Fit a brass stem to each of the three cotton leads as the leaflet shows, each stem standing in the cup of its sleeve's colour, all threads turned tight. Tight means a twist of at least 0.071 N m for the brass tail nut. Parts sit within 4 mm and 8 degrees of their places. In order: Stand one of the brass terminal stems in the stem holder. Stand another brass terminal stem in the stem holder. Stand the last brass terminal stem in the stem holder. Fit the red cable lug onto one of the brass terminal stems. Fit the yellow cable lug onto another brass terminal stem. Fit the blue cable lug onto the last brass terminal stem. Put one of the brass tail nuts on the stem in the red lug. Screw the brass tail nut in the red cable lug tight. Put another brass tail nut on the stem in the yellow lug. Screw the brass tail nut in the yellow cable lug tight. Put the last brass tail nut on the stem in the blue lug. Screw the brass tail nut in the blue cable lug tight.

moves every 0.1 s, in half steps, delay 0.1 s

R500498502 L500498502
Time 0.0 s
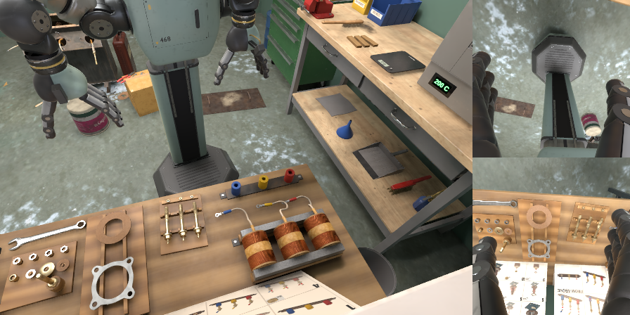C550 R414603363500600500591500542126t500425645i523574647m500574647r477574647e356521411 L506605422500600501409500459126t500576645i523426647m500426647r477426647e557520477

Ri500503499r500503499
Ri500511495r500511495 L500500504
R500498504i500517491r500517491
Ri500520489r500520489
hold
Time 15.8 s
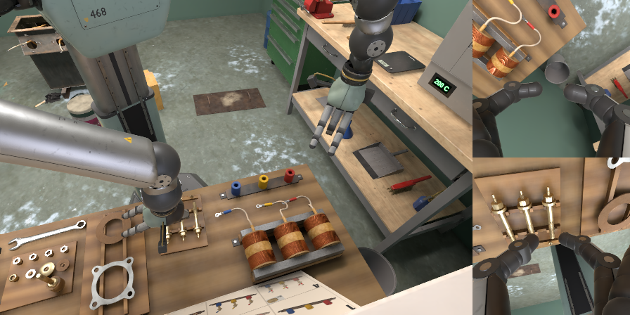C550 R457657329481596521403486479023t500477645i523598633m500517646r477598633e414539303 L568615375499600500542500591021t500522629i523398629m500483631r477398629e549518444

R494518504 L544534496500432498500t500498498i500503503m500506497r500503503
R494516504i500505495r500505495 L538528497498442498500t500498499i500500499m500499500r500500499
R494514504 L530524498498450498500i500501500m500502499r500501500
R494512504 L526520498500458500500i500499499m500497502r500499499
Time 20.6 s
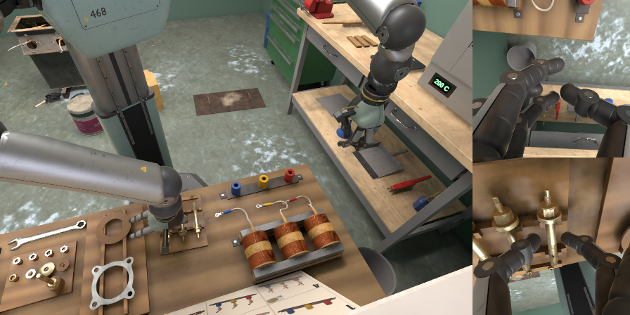C550 R453680337481596521403486479022t500479645i523598634m500519646r477598634e415557306 L582626374500600500471500596018t500519629i523505645m500483631r477505645e549531436

R498502502 Lr500503497
Li500503497r500503497
Li500503496r500503497
Li500503496r500502497
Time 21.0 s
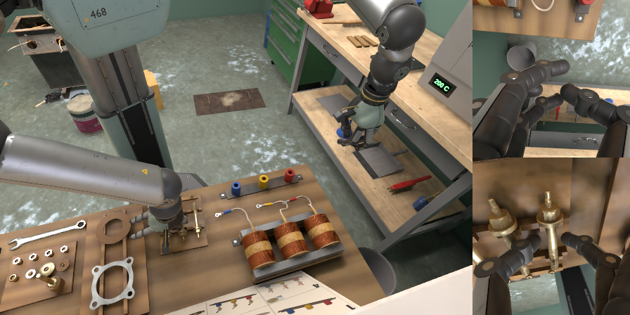C550 R453681337482596521403486479022t500479645i523598634m500519646r477598634e416558306 L582626374500600500471500596018t500519629i523510640m500483631r477510641e549531436

Rt500504500m500497500 Li500503496r500502496
Rt500505500m500495500 Li500503496r500502496
Rt500505500 Li500503496r500503496
Rt500505500m500495500 Li500503496r500503496
Rt500505500m500495500 Li500503496r500503495
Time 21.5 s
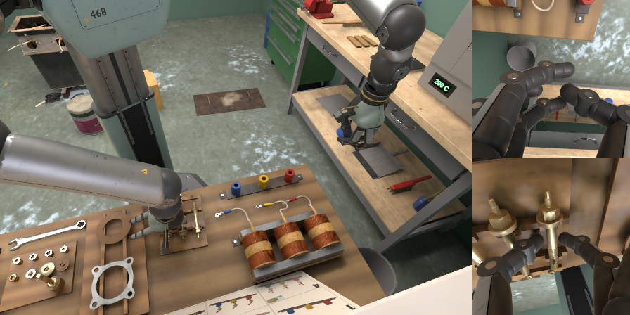C550 R453681337482596521403486479015t500483645i523598634m500515646r477598634e416558306 L582626374500600500471500596018t500519629i523514635m500483631r477513636e549531436

Rt500505500m500495500 Li500502496r500503496
Rt500505500m500501500 Li500502496r500503496
Rt500504498m500493497 Li500502496r500502495
Rt500512495i500502498m500481491r500502498 Li500502496r500502496
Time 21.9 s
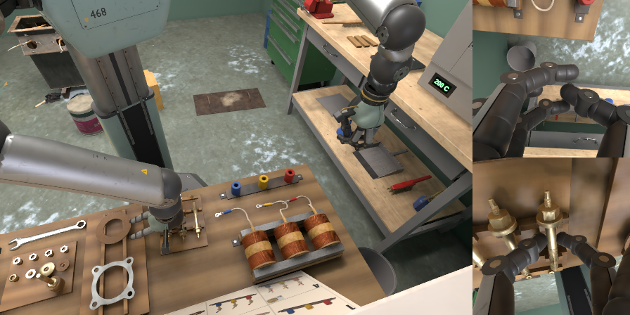C550 R453681337482596521403486479009t500487645i523598634m500513647r477598634e416558306 L582626374500600500471500596018t500519629i523517630m500483631r477517631e549531436

Rt500518490i500499501m500469483r500499501 Li500502496r500502496
Rt500520489i500496503m500467481r500496503 Li500502496r500502495
Rt500521489i500495504r500495504 Li500501496
Ri500495504r500495504 Li500501496r500501495
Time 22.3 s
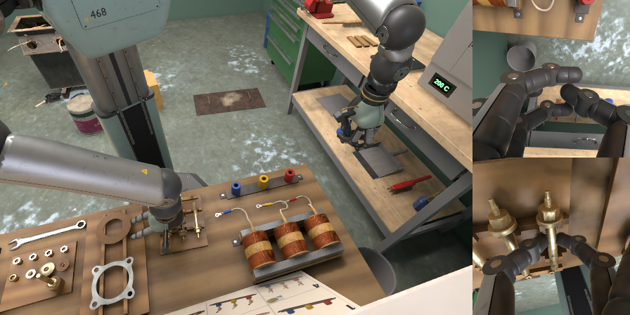C550 R453682337482596521403486479006t500488644i523596635m500511646r477596635e416558306 L582626374500600500471500596018t500519629i523520626m500483631r477519626e549531436

Rt500520490i500495504r500495504 Li500501496r500501495
Ri500497502r500497502 Li500501495r500501495
R498488500 Li500501495r500501495
R498466502 Li500501495r500501495
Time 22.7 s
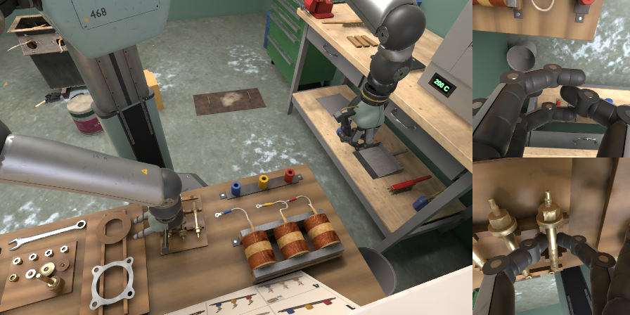C550 R453682337482596521403486479005t500489644i523590640m500512646r477590640e416558306 L582626374500600500471500596018t500519629i523521621m500483631r477521619e549531436

R500450504496510500500 Li500501495r500501495
R504444506490524499500 Li500501495r500501495
R509440507484542495500 Li500501495r500501495
R513440511479562492500 Li500500495r500501495
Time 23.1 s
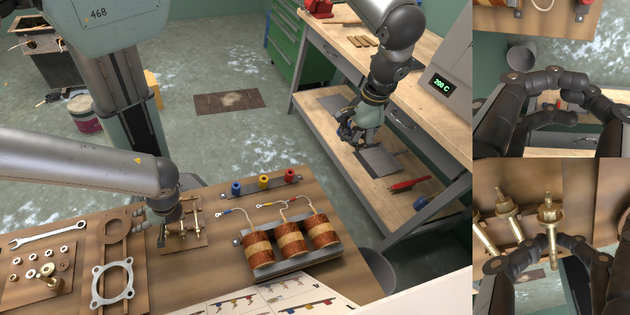C550 R453672338484597519402486488005t500489644i523587641m500512646r477587641e412553304 L582626374500600500471500596018t500519628i523522614m500483631r477522614e549531436

R517442515479576490500 Li500500495r500500495
R519446516483580485500 Li500500495r500500495
R526454518487580483500e479494494 Li500500495r500500495
R532464521492580481500e488500497 Li500500495r500500495
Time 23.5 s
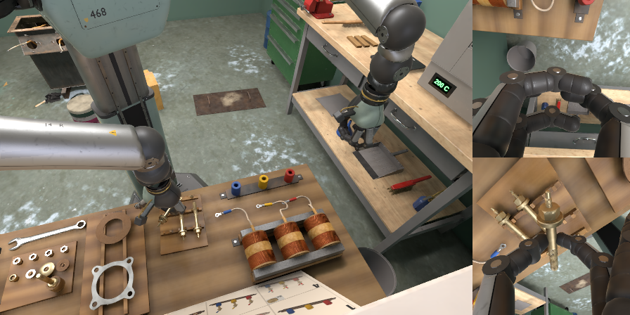C550 R458660340499600509409496541005t500489644i523587641m500511646r477587641e404550300 L582626374500600500471500596018t500519629i523523608m500483631r477523607e549531436

R538472525496580478500e494512500 Li500500495r500500495
R544480528502582476500e500520504 Li500500495r500499495
R551488530506582473500 Li500499495r500499496
R551492530512580473500 Li500499495r500499496
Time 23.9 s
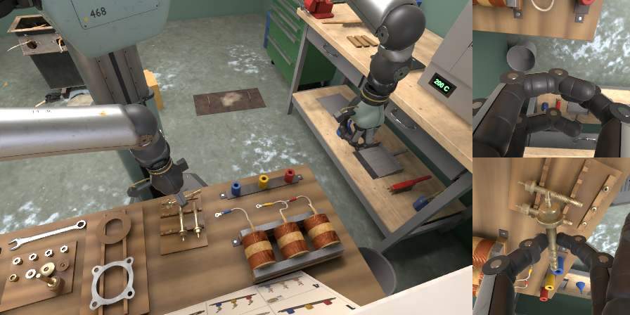C550 R467654345518598501450508586005t500489644i523587641m500511646r477587641e402551300 L582626374500600500471500596018t500519629i523523602m500483631r477523602e549531436

R551494532516576471500
R553494532521576468500
R553494532525574468500e491546509
R551494530529570468500e487546511
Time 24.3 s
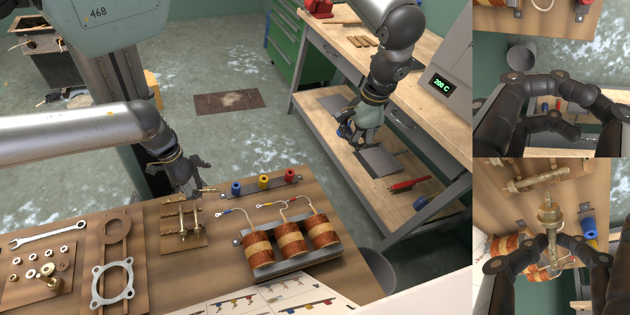C550 R479652351537593496508501600005t500489644i523587641m500511646r477587641e403561303 L582626374500600500471500596018t500519629i523522597m500483631r477522598e549531436

R553494532535568467500e481550514
R553494530541566467500e473554516
R553496530547564466500e469556519
R551496530550560468500
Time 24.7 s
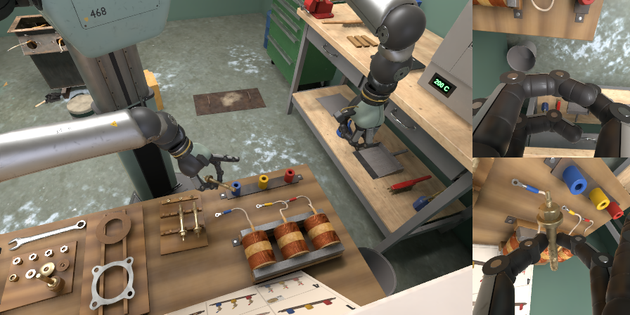C550 R491651358555583495553470579005t500489644i523587641m500511646r477587641e400571306 L582626374500600500471500596018t500519629i523522597m500483631r477522598e549531436

R551494530552554468500
R553494530558552469500
R553494530562550471500e487554533
R555494530566546471500e491552537
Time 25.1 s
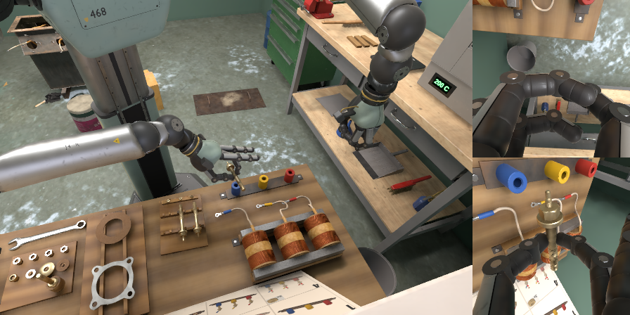C550 R503650364571571498568433531005t500489644i523587641m500511646r477587641e394584312 L582626374500600500471500596018t500519629i523522597m500483631r477522598e549531436

R557494531568542472500e493554543
R553494530570536474500e498552544
R555494532574532476500e502550546
R555494530577528480500e506548550
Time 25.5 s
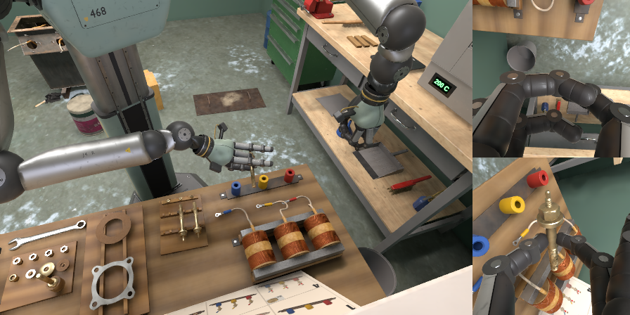C550 R516649370583556505554421471005t500489644i523587641m500511646r477587641e393596320 L582626374500600500471500596018t500519629i523522597m500483631r477522598e549531436

R555494532579526484500e512544551
R555494530581522485500e516540553
R552496528581516489500e522534552
R550498526578510494500e526530550
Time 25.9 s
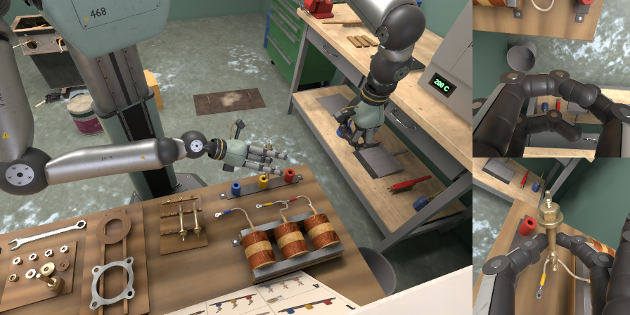C550 R529648377591539516535449421005t500489644i523587641m500511646r477587641e395605331 L582626374500600500471500596018t500519629i523522597m500483631r477522598e549531436

R548500524566506497500e536524547
R550506524552504498500e546516544
R552512522532502499500
R550516518512500499500
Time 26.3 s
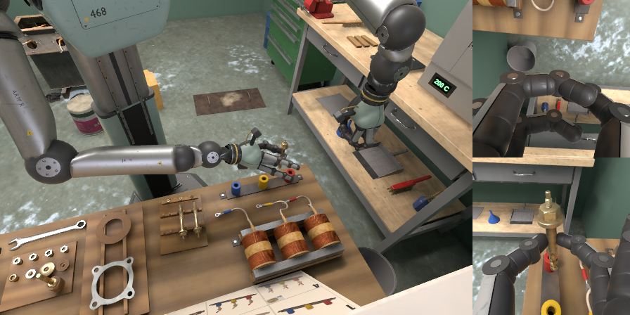C550 R540649382593525527529494404005t500489644i523587641m500511646r477587641e402611342 L582626374500600500471500596018t500519629i523522597m500483631r477522598e549531436

R543516515
R531514512
R519508507
R506502502
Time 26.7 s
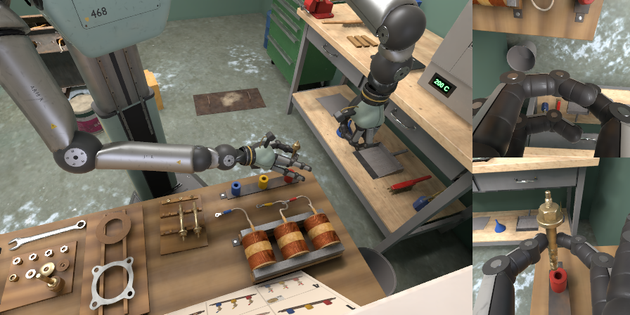C550 R550653386593523528529499404005t500489644i523587641m500511646r477587641e412611349 L583626374500600500471500596018t500519629i523522597m500483631r477522598e549531436

hold
R496496500
hold
hold
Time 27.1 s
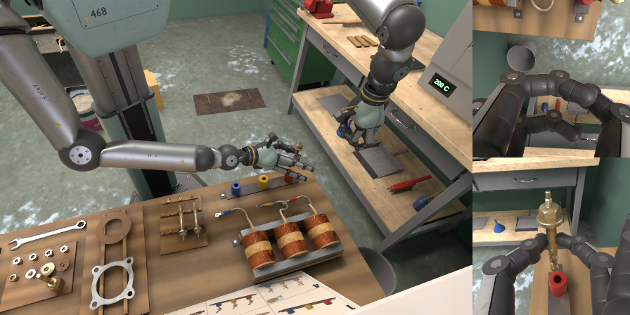C550 R552653386593523528529499404005t500489644i523587641m500511646r477587641e414611350 L582626374500600500471500596018t500519629i523522597m500483631r477522598e549531436

R496504498
R496512496
R494518497
R494522495
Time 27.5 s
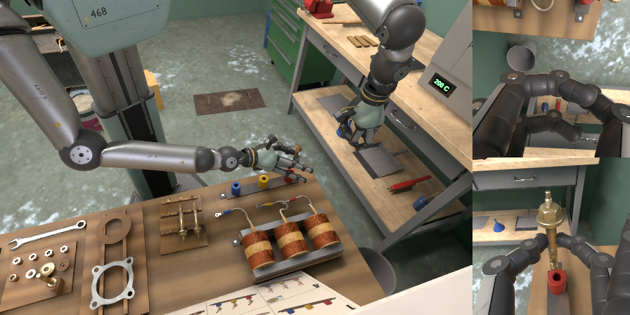C550 R551655386593523528529499404005t500489644i523587641m500511646r477587641e414611350 L583626374500600500471500596018t500519628i523522597m500483631r477522598e549531436

R494526495
R494532497
R496534498
R498534500
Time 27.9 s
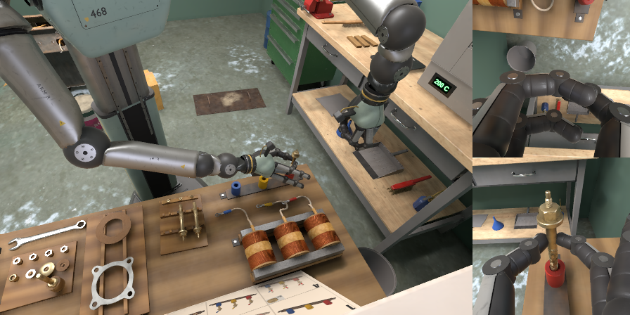C550 R551662385593523528529499404005t500489644i523588641m500511646r477588641e415611353 L582626374500600500471500596018t500519629i523522597m500483631r477522598e549531436

R496534500
R496528500
R496522498
R498516500
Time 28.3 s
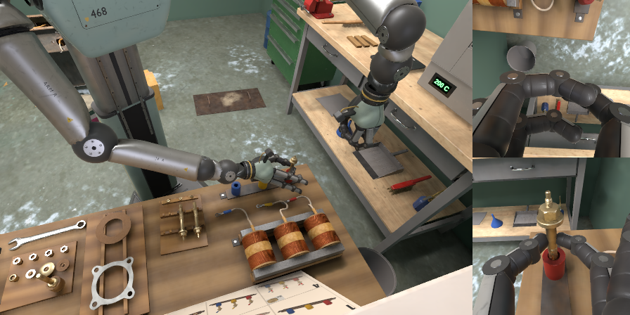C550 R551670385593523528529499404005t500489644i523588641m500511646r477588641e418612357 L583626374500600500471500596018t500519629i523522597m500483631r477522598e549531436

hold
R496500500
hold
hold
hold
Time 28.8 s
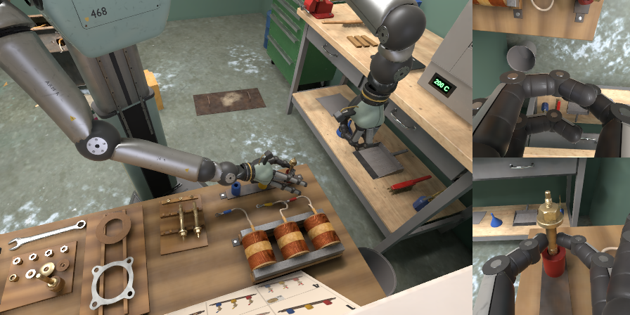C550 R551672385593523528529499404005t500489644i523588641m500511646r477588641e419612359 L583626374500600500471500596018t500519629i523522597m500483631r477522598e549531436

hold
Rt500510495i500501500m500483492r500501500
Rt500499500m500499500
Rm500501500
hold
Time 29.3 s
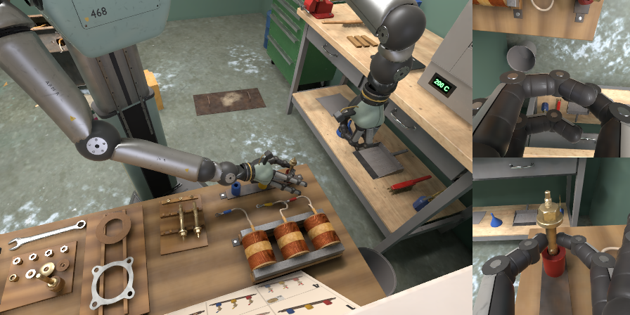C550 R551672385593523528529499404007t500488644i523587641m500512646r477587641e419612359 L583626374500600500471500596018t500519629i523522597m500483631r477522598e549531436

Rt500500499i500498501r500498501
Rt500499500m500500499
Rt500495500i500499501m500504500r500499501
Rt500492500i500508495m500506499r500508495
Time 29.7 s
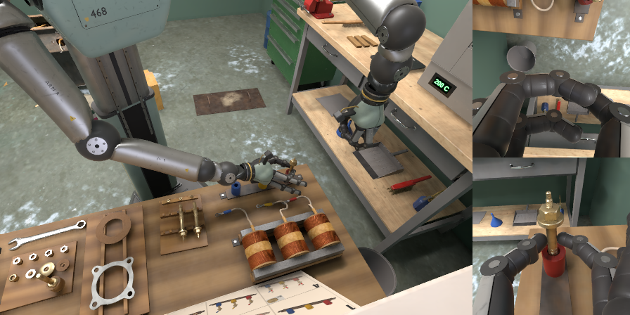C550 R551672385593523528529499404010t500486644i523586641m500514647r477586641e419612359 L583626374500600500471500596018t500519629i523522597m500483631r477522598e549531436

Ri500512491m500506500r500512491
Rt500496500i500511491m500503500r500511491
Ri500508494r500508494
hold
